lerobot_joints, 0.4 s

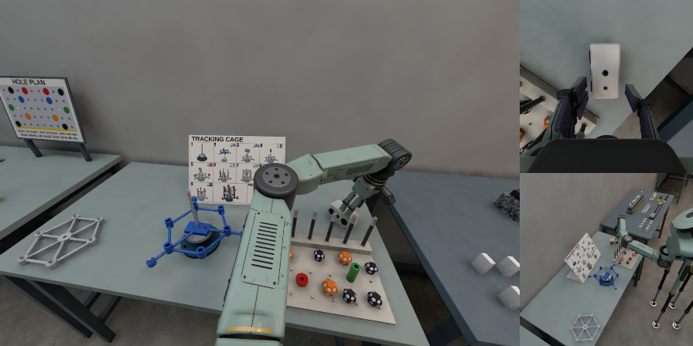R joints 17 101 93 70 91 93 79, 661 -481 88, 21 5 -98, 25 -97 1, 63. Torso joints 619. Base. Camera 242 -22 580, 81 -21 -55, -25 -97 0
{"j1.pos": 16.6, "j2.pos": 100.9, "j3.pos": 92.8, "j4.pos": 70.3, "j5.pos": 90.9, "j6.pos": 92.9, "j7.pos": 79.3, "grip.pos": 52, "t1.pos": 619.0, "forward.pos": 0.0, "left.pos": 0.0, "turn_left.pos": 0.0}

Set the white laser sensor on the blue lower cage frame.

{"j1.pos": 16.2, "j2.pos": 99.1, "j3.pos": 94.2, "j4.pos": 71.3, "j5.pos": 92.1, "j6.pos": 91.1, "j7.pos": 78.5, "grip.pos": 52, "t1.pos": 619.1, "forward.pos": 0.0, "left.pos": 0.0, "turn_left.pos": 0.0}
